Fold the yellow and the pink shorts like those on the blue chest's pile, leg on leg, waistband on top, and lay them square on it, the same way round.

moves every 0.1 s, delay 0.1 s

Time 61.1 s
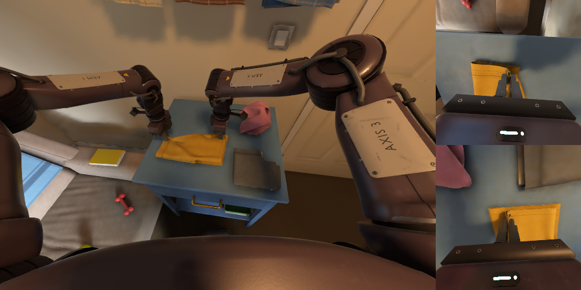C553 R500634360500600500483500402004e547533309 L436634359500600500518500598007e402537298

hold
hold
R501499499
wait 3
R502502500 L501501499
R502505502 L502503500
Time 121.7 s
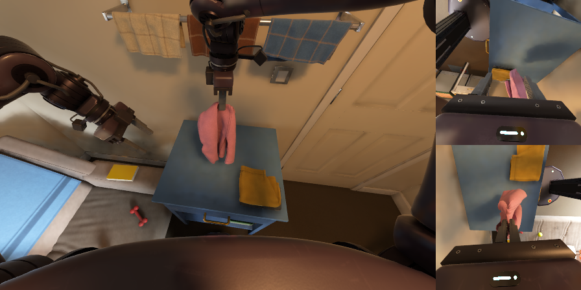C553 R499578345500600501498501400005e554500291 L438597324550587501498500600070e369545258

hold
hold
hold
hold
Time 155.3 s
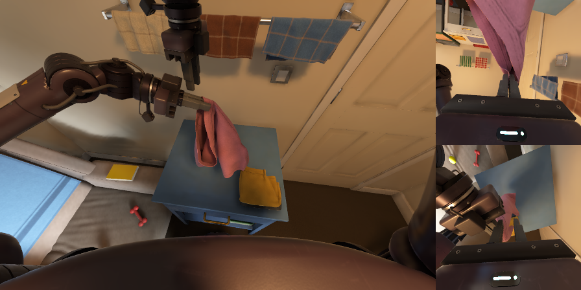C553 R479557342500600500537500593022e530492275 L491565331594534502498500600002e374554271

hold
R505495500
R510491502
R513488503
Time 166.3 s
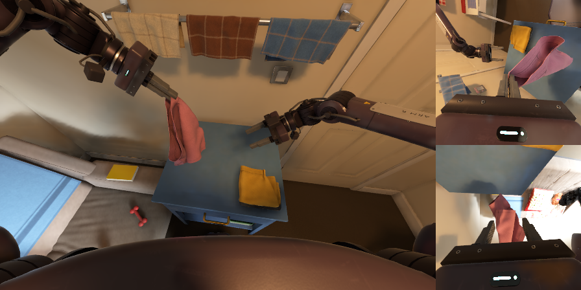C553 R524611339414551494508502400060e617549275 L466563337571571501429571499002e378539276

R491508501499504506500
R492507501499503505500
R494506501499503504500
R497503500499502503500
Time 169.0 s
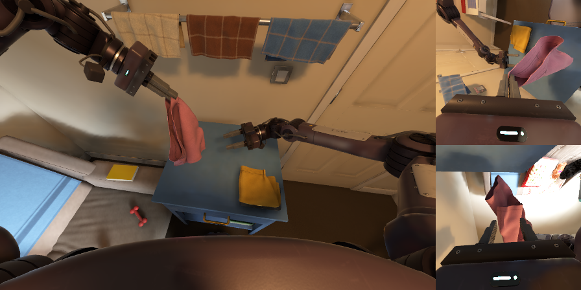C553 R501624346403517481519499402050e600569292 L466563337571571501429571499002e378539276

R487504502500497506500
R489504502500498505500
R491502501500498504500
R495501500
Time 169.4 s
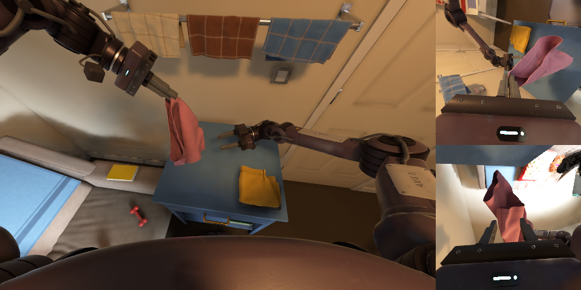C553 R496625347403510477523500403050e594575295 L466563337571571501429571499002e378539276

R499500499
R501499499500500500500
hold
hold
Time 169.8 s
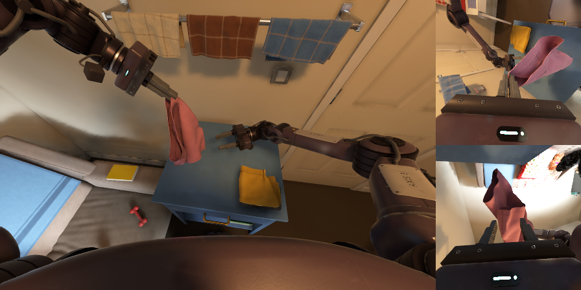C553 R495626347403509476524500403050e593576295 L466563337571571501429571499002e378539276

hold
R496498500500498499506
R492496502501496498500
R488495502501495497500
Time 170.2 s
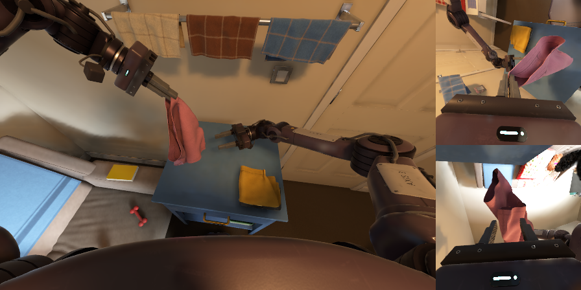C553 R493625348404510473527500404050e591575297 L466563337571571501429571499002e378539276

R487496502501495497500
R486496501501494497500
R486497500501494497500
R486497499501495497500
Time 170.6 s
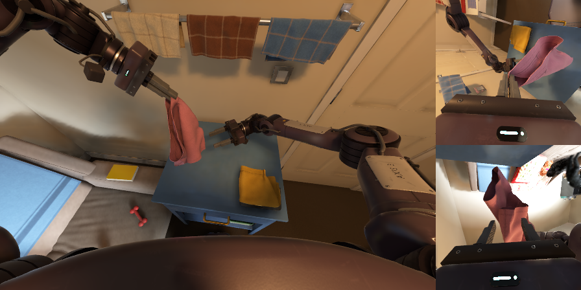C553 R487624349407515465535500406056e583572302 L466563337571571501429571499002e378539276

R486499498501495497500
R487499497
R487500496
R488501495
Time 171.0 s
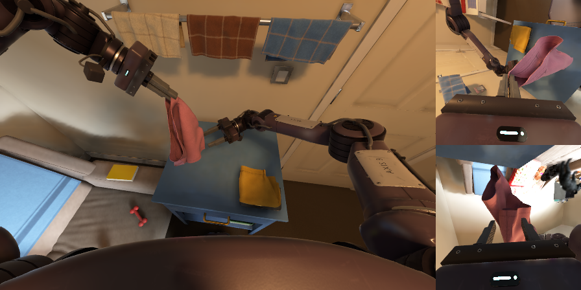C553 R481624348409518461539500408056e578571304 L466563337571571501429571499002e378539276

R488501494
R490501493
R491502492
R493502493
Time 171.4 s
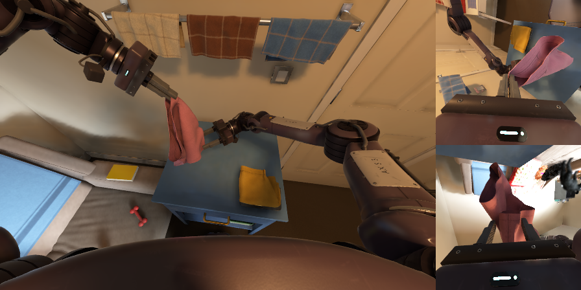C553 R476625346409517461539500408056e577572305 L466563337571571501429571499002e378539276

R495501494
R498500495
R500500497
hold
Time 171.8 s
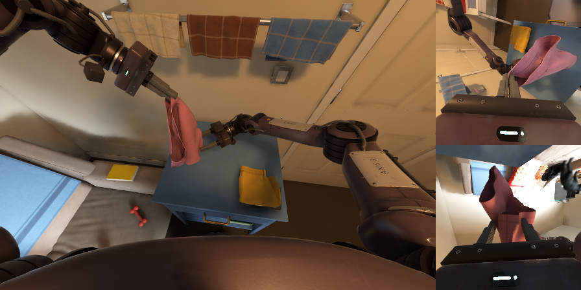C553 R474625344409517461539500408056e576573305 L466563337571571501429571499002e378539276

hold
hold
hold
hold
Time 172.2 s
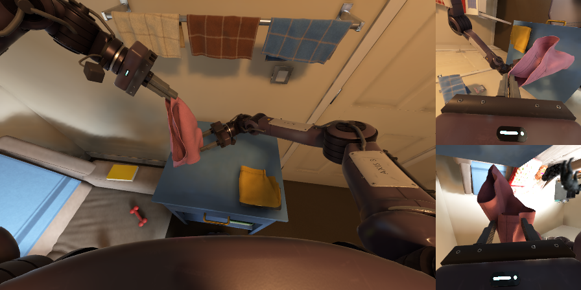C553 R474626344409517461539500408056e576573305 L466563337571571501429571499002e378539276

R502499498
hold
R502499499
hold
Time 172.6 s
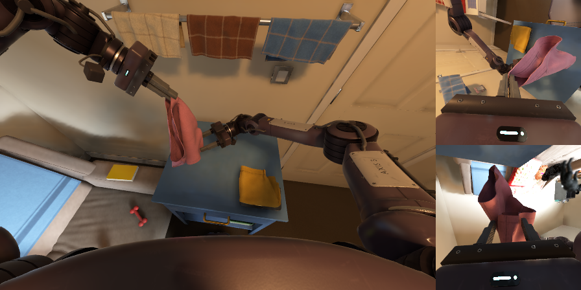C553 R475626344409517461539500408056e577573305 L466563337571571501429571499002e378539276

hold
hold
hold
hold
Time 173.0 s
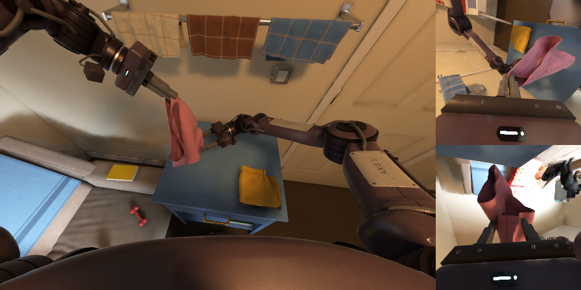C553 R475626344409517461539500408056e577573305 L466563337571571501429571499002e378539276

hold
hold
hold
hold
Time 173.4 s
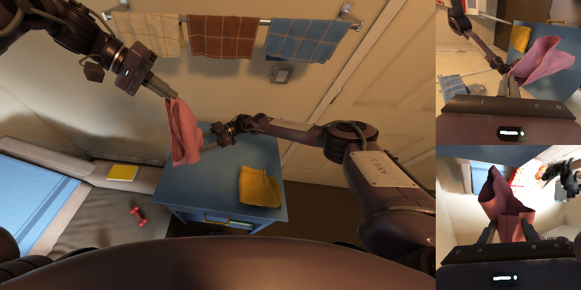C553 R475626344409517461539500408056e577573305 L466563337571571501429571499002e378539276

hold
hold
hold
hold
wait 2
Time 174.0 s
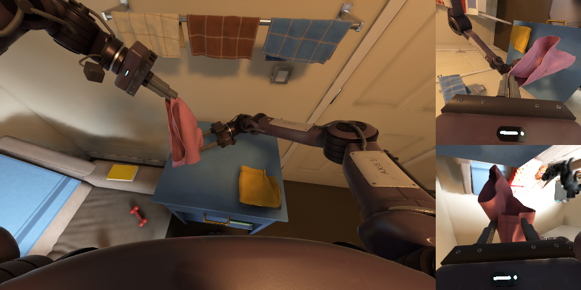C553 R475626344409517461539500408056e577573305 L466563337571571501429571499002e378539276

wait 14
R500499498500500500490
R498499498500500500490
R497499497500500500490
R497500497
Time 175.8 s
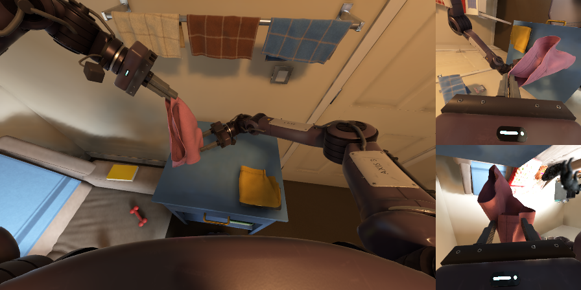C553 R474626344409517461539500408056e576573305 L466563337571571501429571499002e378539276

R498500497
R499500497500500500490
R499500498500500500490
R500499499500500500490
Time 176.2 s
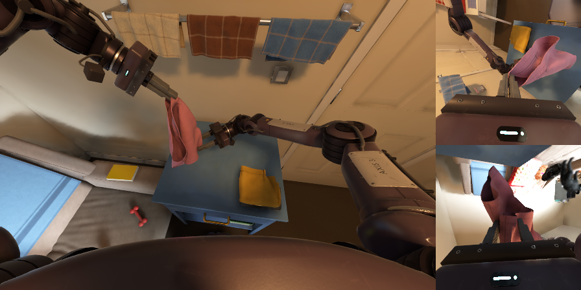C553 R473626344409518461539500408036e576573305 L466563337571571501429571499002e378539276

R501499499500500500490
R502499499500500500490
hold
hold
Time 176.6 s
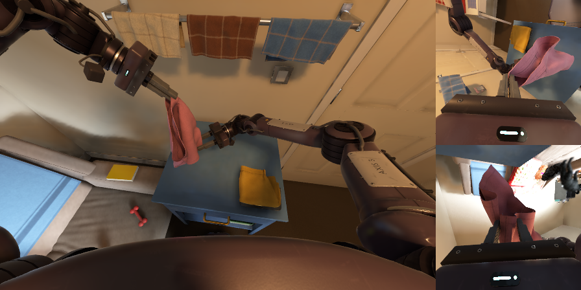C553 R473626344410518461539499408033e576573305 L466563337571571501429571499002e378539276

R501499498500500501490
R501499498500500501490
R501499499501500500490
R501499499501500500492
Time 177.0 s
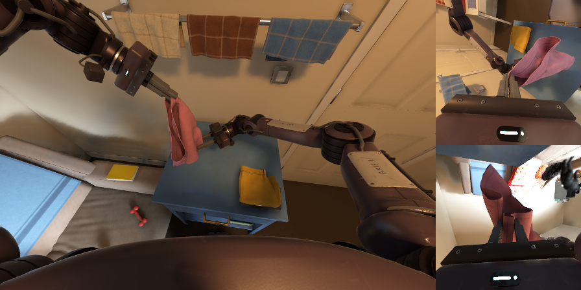C553 R473626344409517461539500408016e576573305 L466563337571571501429571499002e378539276

R501499498500500500492
R501499498500500500495
R500499499500500500495
hold
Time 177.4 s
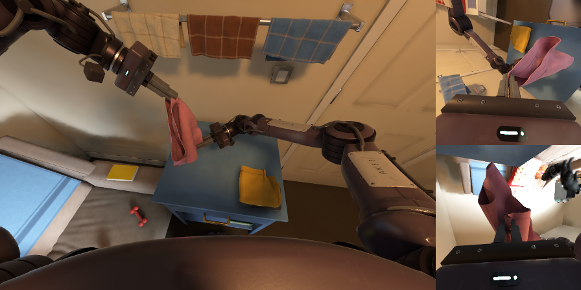C553 R473626344409517461539500408009e576573305 L466563337571571501429571499002e378539276

hold
hold
hold
hold
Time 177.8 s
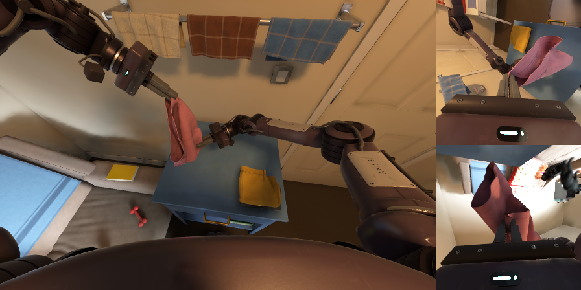C553 R472626344409517461539500408009e575573305 L466563337571571501429571499002e378539276

hold
hold
hold
hold
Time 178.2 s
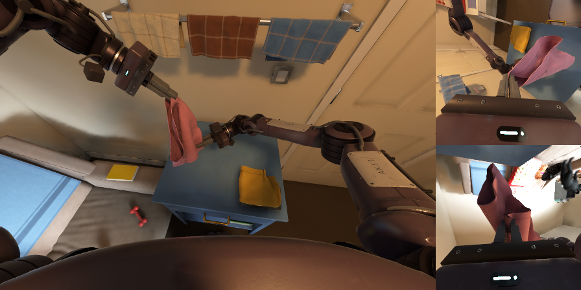C553 R472626344409517461539500408009e575573305 L466563337571571501429571499002e378539276

hold
hold
hold
hold
hold
